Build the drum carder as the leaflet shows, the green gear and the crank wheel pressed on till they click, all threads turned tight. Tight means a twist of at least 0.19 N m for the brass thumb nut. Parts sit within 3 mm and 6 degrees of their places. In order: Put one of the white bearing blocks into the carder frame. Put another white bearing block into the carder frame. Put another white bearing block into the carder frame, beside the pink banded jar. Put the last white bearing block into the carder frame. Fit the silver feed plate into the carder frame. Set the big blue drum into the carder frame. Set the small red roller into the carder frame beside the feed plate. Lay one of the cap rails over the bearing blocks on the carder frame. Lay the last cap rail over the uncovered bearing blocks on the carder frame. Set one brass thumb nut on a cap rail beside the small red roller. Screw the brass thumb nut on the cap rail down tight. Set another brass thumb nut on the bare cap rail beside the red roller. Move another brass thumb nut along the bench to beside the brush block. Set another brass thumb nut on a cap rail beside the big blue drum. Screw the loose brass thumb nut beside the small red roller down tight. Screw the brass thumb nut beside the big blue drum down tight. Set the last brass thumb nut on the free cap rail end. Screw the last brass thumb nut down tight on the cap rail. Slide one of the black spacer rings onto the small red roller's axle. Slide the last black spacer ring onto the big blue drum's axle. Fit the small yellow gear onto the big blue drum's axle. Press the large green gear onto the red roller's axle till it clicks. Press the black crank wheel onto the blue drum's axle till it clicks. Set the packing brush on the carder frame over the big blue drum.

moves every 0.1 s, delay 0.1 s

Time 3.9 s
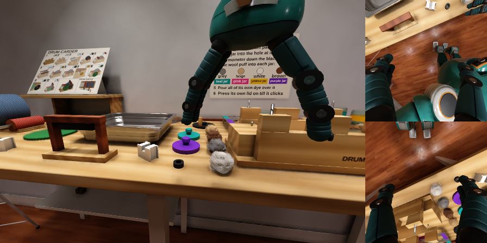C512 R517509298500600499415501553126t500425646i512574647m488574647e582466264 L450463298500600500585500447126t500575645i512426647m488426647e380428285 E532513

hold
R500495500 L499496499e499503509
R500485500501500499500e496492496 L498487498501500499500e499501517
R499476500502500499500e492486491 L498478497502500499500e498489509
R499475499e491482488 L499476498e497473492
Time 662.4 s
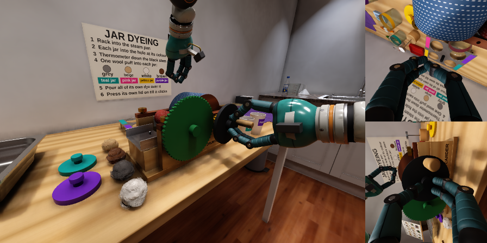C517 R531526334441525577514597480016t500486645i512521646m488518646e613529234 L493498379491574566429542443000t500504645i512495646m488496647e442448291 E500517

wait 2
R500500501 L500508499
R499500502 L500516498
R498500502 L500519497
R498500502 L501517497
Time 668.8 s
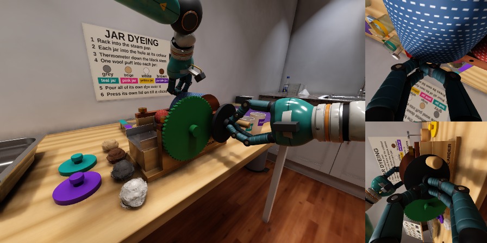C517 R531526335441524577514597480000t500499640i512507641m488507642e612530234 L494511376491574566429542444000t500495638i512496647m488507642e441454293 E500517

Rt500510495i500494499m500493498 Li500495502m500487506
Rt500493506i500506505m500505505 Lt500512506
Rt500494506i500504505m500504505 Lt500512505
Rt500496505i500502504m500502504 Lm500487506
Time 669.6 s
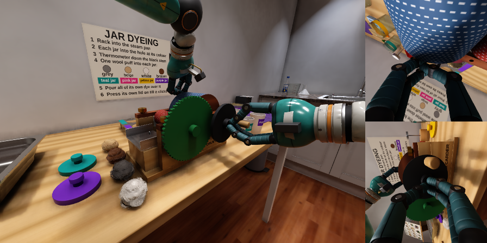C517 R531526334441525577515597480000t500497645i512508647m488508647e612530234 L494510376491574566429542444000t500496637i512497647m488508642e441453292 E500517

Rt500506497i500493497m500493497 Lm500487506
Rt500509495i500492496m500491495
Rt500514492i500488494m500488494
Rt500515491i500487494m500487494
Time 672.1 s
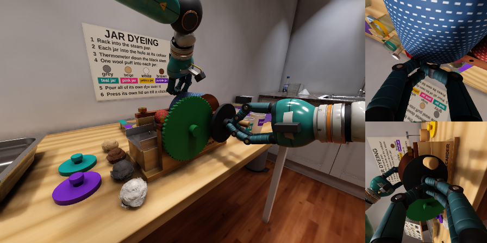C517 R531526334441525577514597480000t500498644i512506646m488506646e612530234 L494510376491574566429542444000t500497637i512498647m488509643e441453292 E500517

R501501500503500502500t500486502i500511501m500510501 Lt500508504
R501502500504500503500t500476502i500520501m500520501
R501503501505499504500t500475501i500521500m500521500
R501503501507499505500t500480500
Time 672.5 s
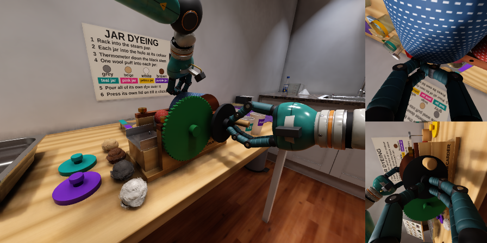C517 R531527334439516578510599487031t500475646i512524647m488524647e612531232 L494510376491574566429542444000t500497637i512498647m488509643e441453292 E500517

R503504500508499506500t500491500
R502505499508499506500t500497500
R502505500507499506500
R501503500505500504500
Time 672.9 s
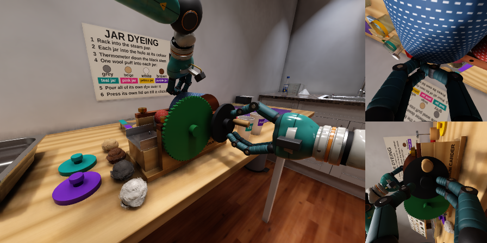C517 R532528334438504578502600497042t500470646i512529646m488529646e612532229 L494510376491574566429542444000t500497637i512498647m488509643e441453292 E500517

R500501501503500502500
R499500501
R498500503
R497500504
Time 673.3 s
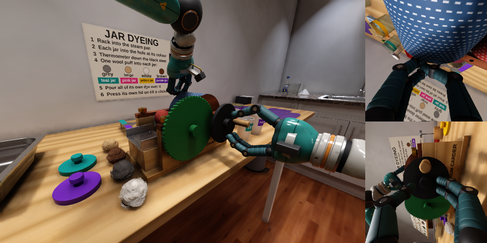C517 R532529335438500578500600500042t500470646i512529646m488529646e612533229 L494510376491574566429542444000t500497637i512498647m488509643e441453292 E500517

R496500505
R496500504
R497500503
R498500503
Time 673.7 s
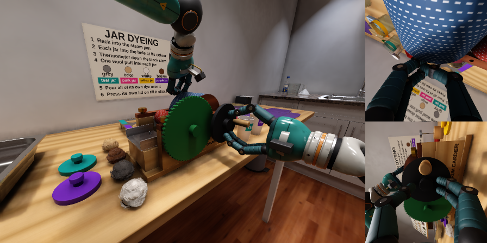C517 R530529337438500578500600500042t500470646i512529646m488529646e610534230 L494510376491574566429542444000t500497637i512498647m488509643e441453292 E500517

hold
R499500501
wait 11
Ri500500501
hold
hold
Ri500501500
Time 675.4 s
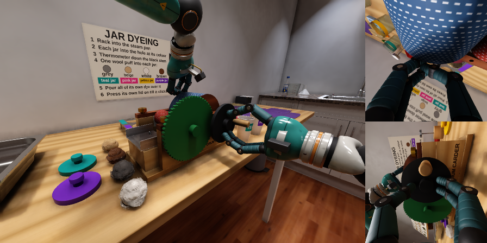C517 R530529337438501578500600500042t500470646i512529647m488529646e610534231 L494510376491574566429542444000t500497637i512497647m488509643e441453292 E500517

hold
hold
hold
hold
Ri500501500
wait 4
Ri500501501
hold
hold
hold
Rt500502500i500499500m500499500
Rt500505500i500495500m500496500
Rt500505500i500494500
Rt500505500m500496501
Rt500505500i500494500m500496501
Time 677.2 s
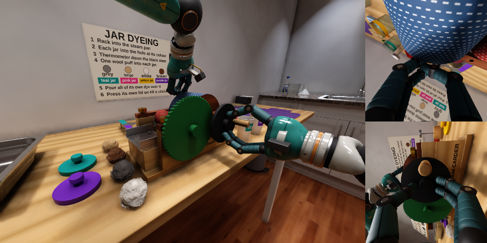C517 R530529337438501578500600499033t500475646i512525647m488525646e610534231 L494510376491574566429542444000t500497637i512497647m488509643e441453292 E500517

Rt500505500i500494500m500496500
Rt500505500i500494500m500494500
Rt500500499i500494500
Rt500499500i500494500m500494500
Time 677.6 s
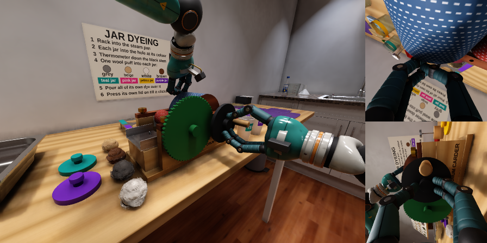C517 R530529337438500578500600500025t500478646i512520647m488521647e610534231 L494510376491574566429542444000t500497637i512497647m488509643e441453292 E500517

Ri500499500m500494500
R499500501500500500500i500500499m500494500
Rt500503499i500496499m500498499
Rt500513496i500489497m500492497
Rt500521492i500483494m500485494
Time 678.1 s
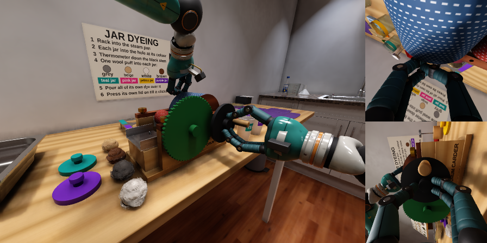C517 R530529337438501578501600499024t500477646i512518647m488518647e610534231 L494510376491574566429542444000t500497637i512497647m488509643e441453292 E500517

Rt500524489i500481492m500482492
Rt500523490
Ri500481492m500482493
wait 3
R500500500
R501500498
R502500497
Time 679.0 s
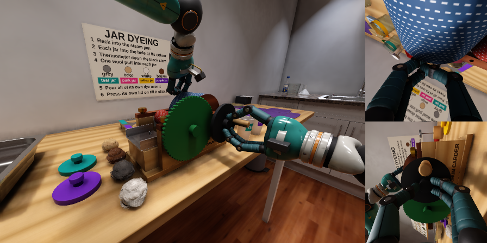C517 R530529337438501578500600499020t500479645i512517646m488517646e610534231 L494510376491574566429542444000t500497637i512497647m488509643e441453292 E500517

hold
hold
hold
R501500499
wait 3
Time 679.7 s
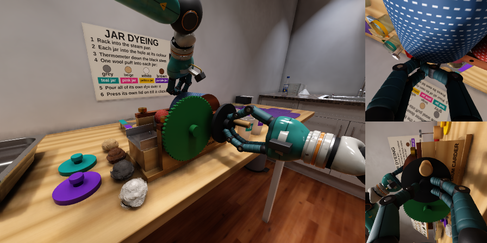C517 R530529337438501578500600499020t500479645i512517646m488517646e610534230 L494511376491574566429542444000t500497637i512497647m488509643e441453292 E500517

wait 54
R500500501502500498500
R499500502503500496500
hold
hold
hold
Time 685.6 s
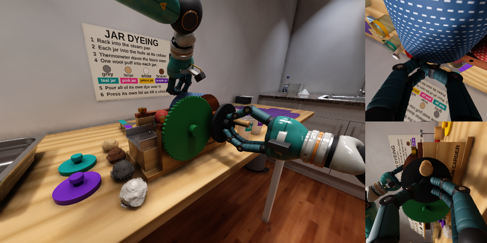C517 R530529337438501578504600502020t500479645i512516646m488517646e610533231 L494510376491574566429542444000t500497637i512497647m488509643e441453293 E500517

R499500501t500512496i500490496m500491497 L497493505
Rt500499500i500499500m500499500 L494484508
Rt500498500i500501500m500502500 L494469507
R500500500t500497500i500502500m500503500 L496458504
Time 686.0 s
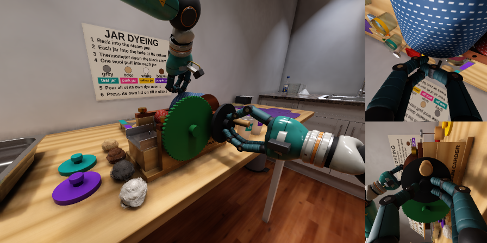C517 R530529337438501578504600502023t500478645i512518647m488517647e610533231 L492506378491574566429542443000t500497637i512497647m488509643e441451292 E500517

R505499493t500497500i500504500m500504500 L499449501
R513500484t500494500i500509500m500509500 L500451500
R521500474t500496500i500509500 L500467499
R524500470i500506500m500506500
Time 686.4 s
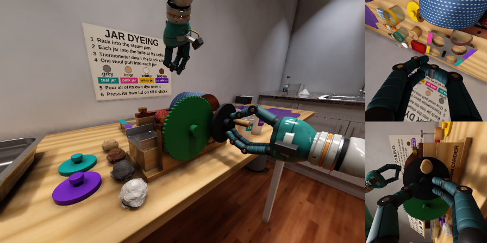C517 R534529332438501578504600502033t500473645i512523647m488523647e615531224 L492485379491574566429542443000t500497637i512497647m488509643e442443289 E500517

R515500480m500502500 L500500500
R505500493
R500500500
hold
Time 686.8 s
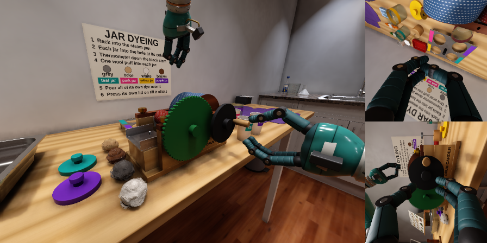C517 R539529325438501578504600502038t500472645i512527647m488527647e619528219 L492484379491574566429542443000t500497637i512497647m488509643e442443289 E500517

hold
hold
L501500500
L501499500
